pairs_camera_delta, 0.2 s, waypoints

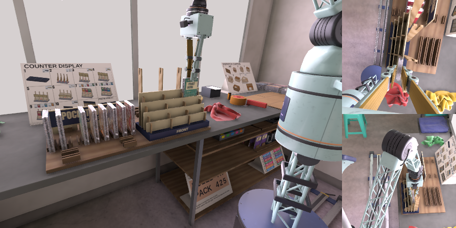R 95 -181 815, -5 93 35, -54 -32 77, 20. Base. Camera 354, 4 -94 -34

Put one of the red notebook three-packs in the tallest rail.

position x=+2 y=-15 z=-7 rotation rx=+0.0 ry=-0.7 rz=-0.2
